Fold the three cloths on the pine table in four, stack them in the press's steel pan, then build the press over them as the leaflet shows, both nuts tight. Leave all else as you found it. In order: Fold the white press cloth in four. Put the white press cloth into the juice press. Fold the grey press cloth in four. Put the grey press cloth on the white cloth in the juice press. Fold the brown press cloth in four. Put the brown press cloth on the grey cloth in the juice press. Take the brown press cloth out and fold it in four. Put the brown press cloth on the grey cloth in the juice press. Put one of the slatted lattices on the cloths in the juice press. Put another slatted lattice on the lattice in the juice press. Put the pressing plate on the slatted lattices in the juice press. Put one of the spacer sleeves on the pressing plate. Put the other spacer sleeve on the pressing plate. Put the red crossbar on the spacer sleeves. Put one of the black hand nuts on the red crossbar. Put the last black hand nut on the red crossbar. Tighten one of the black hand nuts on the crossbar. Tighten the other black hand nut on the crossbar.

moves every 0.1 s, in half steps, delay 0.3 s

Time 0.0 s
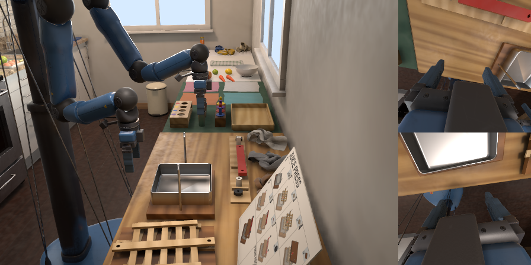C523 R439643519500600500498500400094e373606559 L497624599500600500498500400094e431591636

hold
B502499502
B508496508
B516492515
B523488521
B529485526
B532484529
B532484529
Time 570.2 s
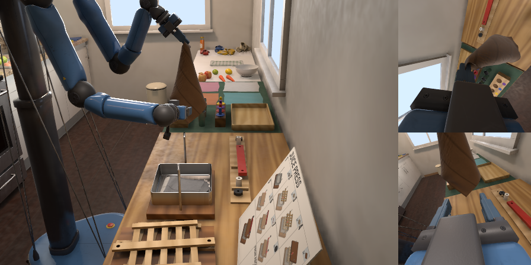C523 R477620590518526595598500481069e391591557 L485563642567575499425567502002e404586658

hold
hold
hold
hold
hold
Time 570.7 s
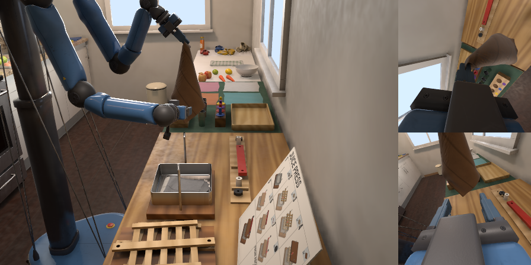C523 R477620590518526595598500481069e391591557 L485563642567575499425567502002e404586658

hold
hold
hold
hold
hold
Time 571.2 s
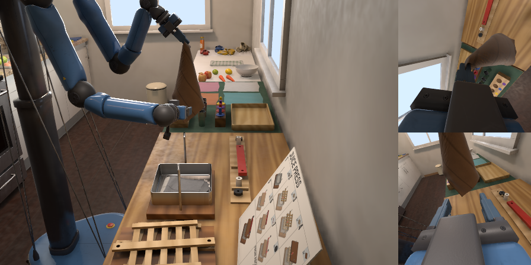C523 R477620590518526595598500481069e391591557 L485563642567575499425567502002e404586658

hold
hold
hold
hold
hold
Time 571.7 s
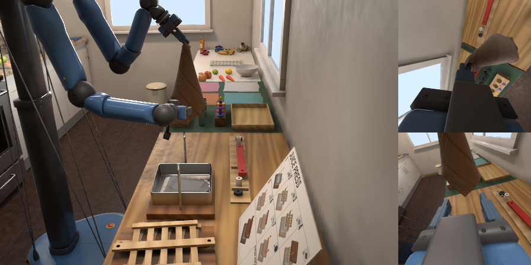C523 R477620590518526595598500481069e391591557 L485563642567575499425567502002e404586658

L501500501506502500500
L501500501511506500500
L501502501517508503500
L503502503521512505500
L504500501524514505500
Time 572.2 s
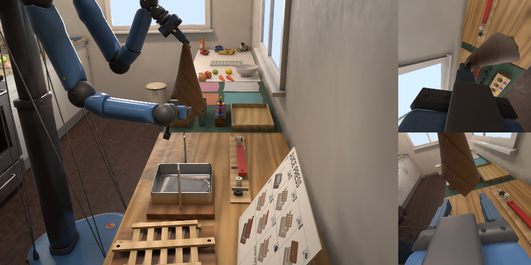C523 R477620591518526595598500481069e391591557 L485564642566575500425566504002e404586658

L504500501524514505500
L506502503525512506500
L504502504527512505500
L503500503527514505500
L504498501524514505500
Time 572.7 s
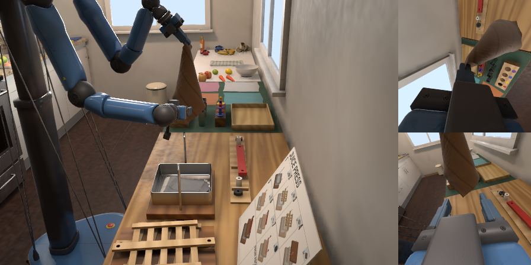C523 R477620590518526595598500481069e391591557 L486564643563577509424560527002e406584656

L506500503524514505500
L506502503527514505500
L506500503527514505500
L504500504525514506500
L504500504525514506500
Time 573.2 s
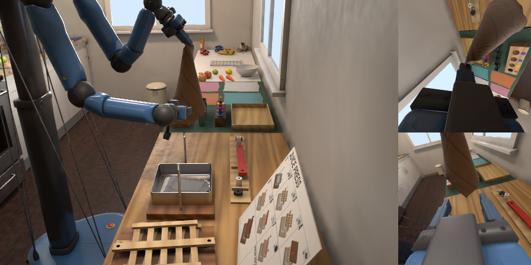C523 R477620590518526595598500481069e391591557 L488565643561576521427545552002e408583653

L506498503527514505500
L504498501525514503500
L504500501524514505500
L506500503525514506500
L506498503525514506500
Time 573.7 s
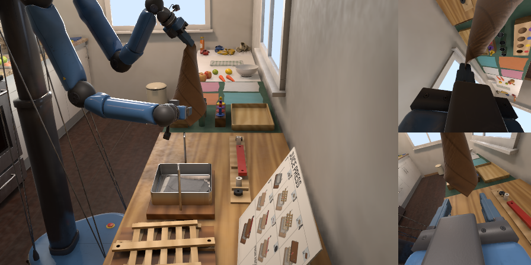C523 R477620590518526595598500481069e391591557 L489565644561573530433527569002e408582651

L506498503523512503500
L504500501520510503500
L501500501515508505500
L501498501511506503500
L501498501506504500500
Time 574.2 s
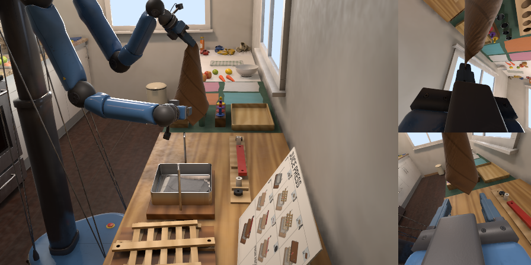C523 R477620590518526595598500481069e391591557 L491565645562569539441507581002e407582650

L500500500
hold
hold
hold
hold
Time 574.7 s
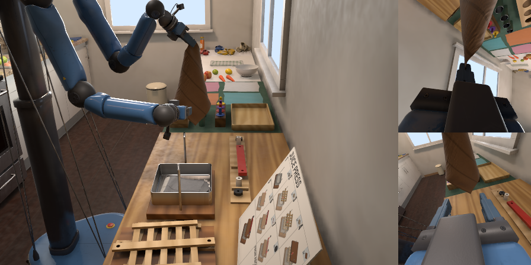C523 R477620590518526595598500481069e391591557 L491565645562567541445501583002e406583649

hold
L500500503
hold
hold
hold
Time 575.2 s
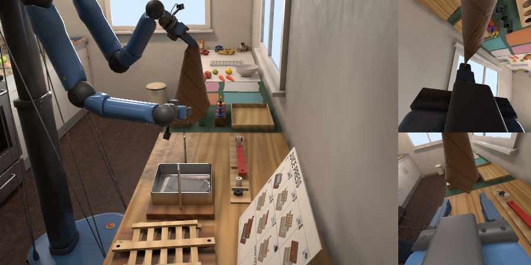C523 R477620590518526595598500481069e391591557 L491565645562567541444501583002e406583649

hold
hold
hold
hold
hold
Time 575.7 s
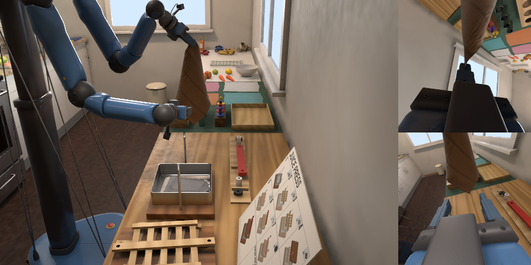C523 R477620590518526595598500481069e391591557 L491565645562567541444501583002e406583649

hold
hold
hold
hold
hold
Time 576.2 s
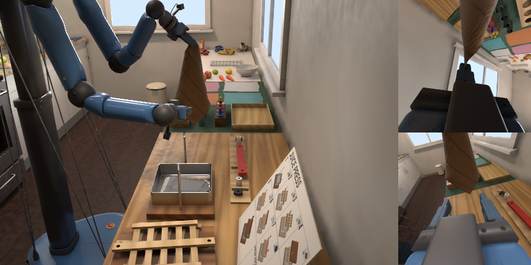C523 R477620590518526595598500481069e391591557 L491565645562567541444501583002e406583649

hold
hold
hold
hold
hold
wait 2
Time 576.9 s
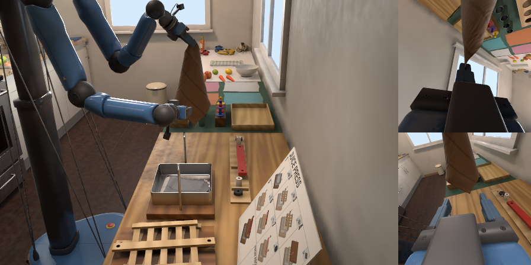C523 R477620590518526595598500481069e391591557 L491565645562567541444501583002e406583649

hold
hold
hold
hold
hold
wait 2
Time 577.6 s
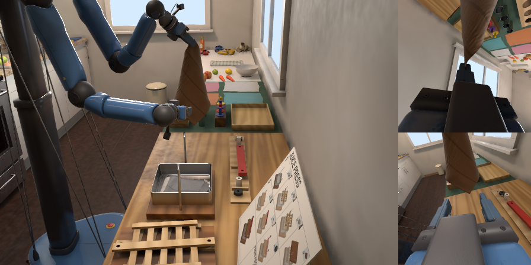C523 R477620590518526595598500481069e391591557 L491565645562567541444501583002e406583649

R496498507501506501500 L503500494500498500500
R490498515501512501496 L509498489500496500500
R487496524500516500500 L513498482500494500500
R487494529501518499493 L515498478500494500500
R488494534501522499500 L516498476500494500500
R491494534501524499497 L519498476500492500500
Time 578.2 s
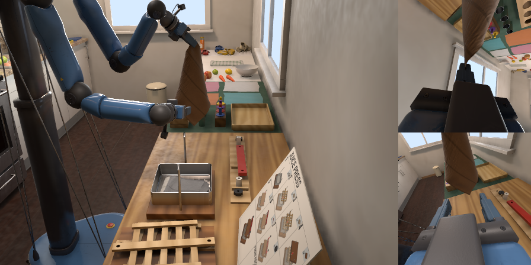C523 R476620594526526593596500473069e384594560 L493565643561567543442501581002e408581647

R494494534501524499500 L519500476500492500500
R497494537503524500496 L517500475500492500500
R499496537501524501500 L516500476500492500500
R501496535500524500500 L516498476500492500500
R504494535501524499500 L516498476500492500500
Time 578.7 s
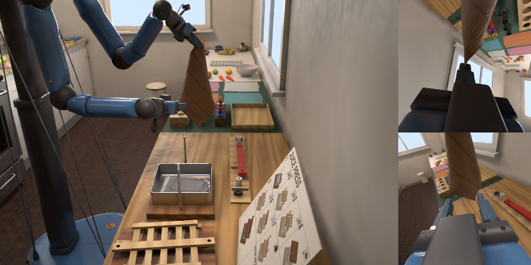C523 R474619602544525587589500455055e371596564 L498565637558567547437501577002e412577643

R508496537501522499495 L515500478500492500500
R512496538500520500500 L515500478500492500500
R516496540500518500500 L515498478500492500500
R521496539500518500500 L513498479500492500500
R526496539500518500496 L513500479500492500500
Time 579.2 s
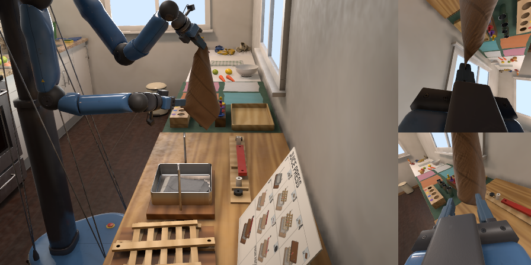C523 R476617614563524574576500435050e359596565 L503565630553567552430500571002e417570637

R530496540500518500500 L513500479500492500500
R532496539500518500500 L512498480500492500500
R532496536500518500500 L510498482500492500500
R531496532500514500497 L509500486500494500500
R524498524500510500500 L506500489499496499500
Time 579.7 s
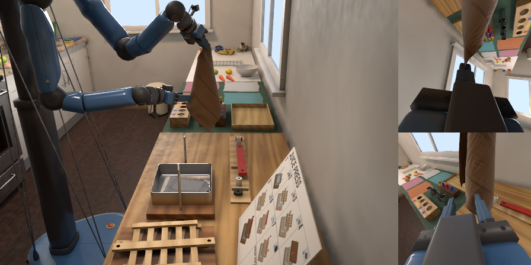C523 R482617624574524563565501424046e361596565 L506565625549567556425500566002e421565633

R518498519500508500500 L504500490499496499500
R510498510
hold
hold
hold
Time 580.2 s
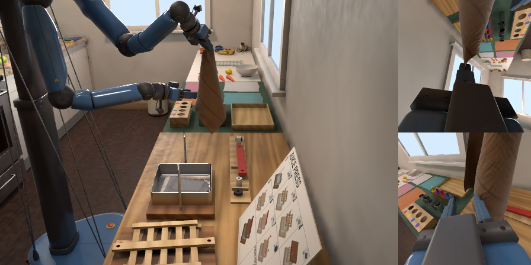C523 R489616631580524555556500417043e368596568 L508565621547567558422501562002e423561630

hold
hold
hold
hold
hold
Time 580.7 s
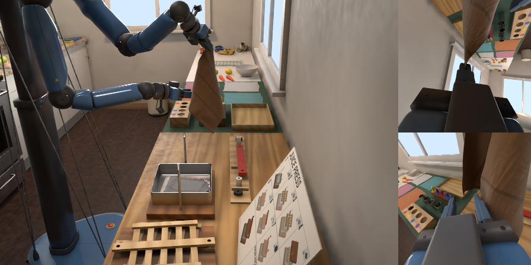C523 R489616631580524554556501417043e369596568 L508565621547567558422501562002e423560630

hold
hold
hold
hold
hold
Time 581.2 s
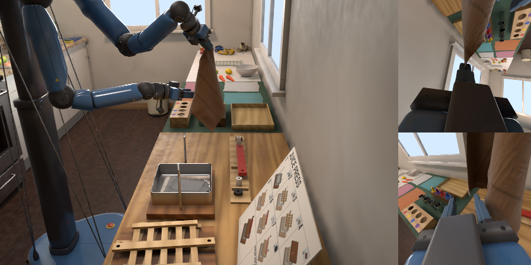C523 R489616631580524554556501417043e369596568 L508565621547567558422501562002e423560630

hold
hold
hold
hold
hold
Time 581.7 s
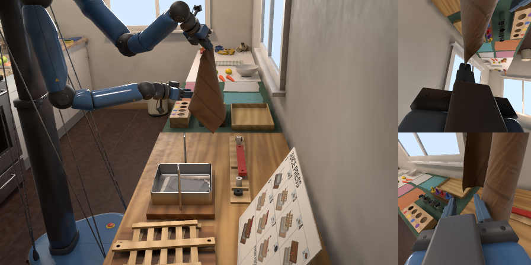C523 R489616631580524554556501417043e369596568 L508565621547567558422501562002e423560630

hold
hold
hold
hold
hold
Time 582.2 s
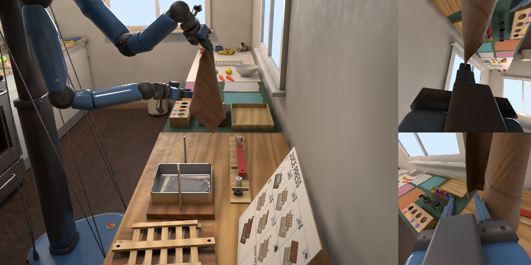C523 R489616631580524554556501417043e369596568 L508565621547567558422501562002e423560630

hold
hold
hold
hold
hold
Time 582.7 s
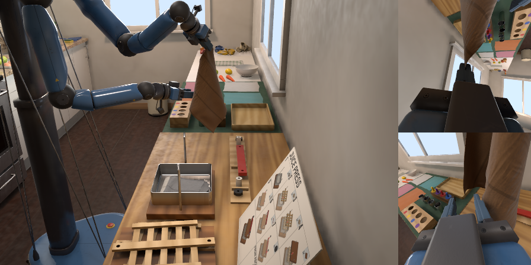C523 R489616631580524554556501417043e369596568 L508565621547567558422501562002e423560630

hold
hold
hold
hold
hold
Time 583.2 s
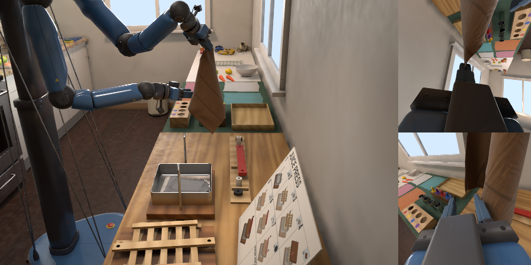C523 R489616631580524554556501417043e369596568 L508565621547567558422501562002e423560630

hold
hold
hold
hold
hold
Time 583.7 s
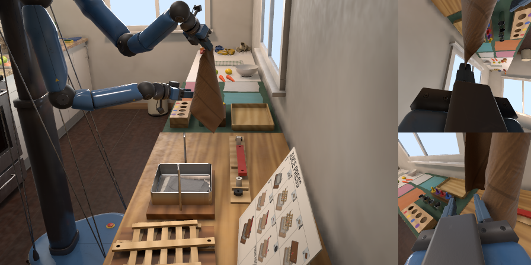C523 R489616631580524554556501417043e369596568 L508565621547567558422501562002e423560630

hold
hold
hold
hold
hold
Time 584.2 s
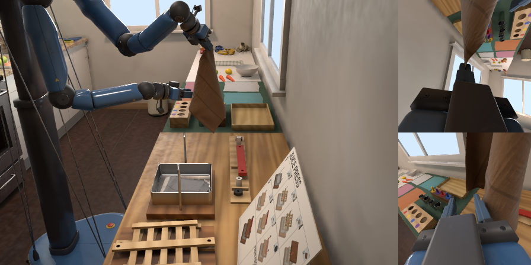C523 R489616631580524554556501417043e369596568 L508565621547567558422501562002e423560630

hold
hold
hold
hold
hold
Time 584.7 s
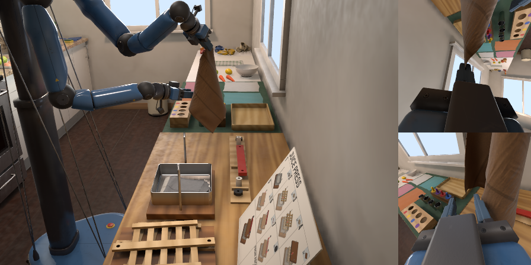C523 R489616631580524554556501417043e369596568 L508565621547567558422501562002e423560630

hold
hold
hold
hold
hold
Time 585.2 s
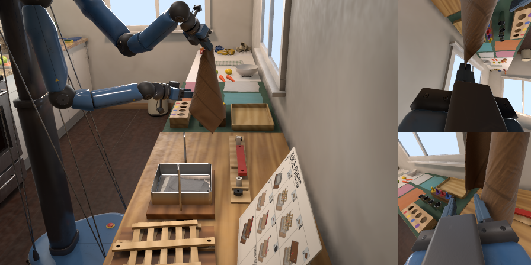C523 R489616631580524554556501417043e369596568 L508565621547567558422501562002e423560630

hold
hold
hold
hold
hold
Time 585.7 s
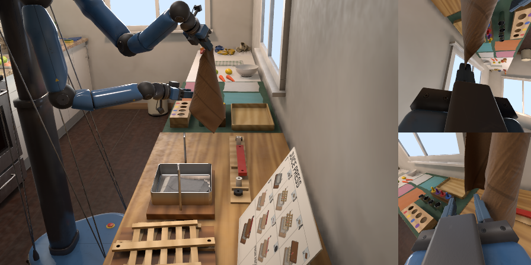C523 R489616631580524554556501417043e369596568 L508565621547567558422501562002e423560630

hold
hold
hold
hold
hold
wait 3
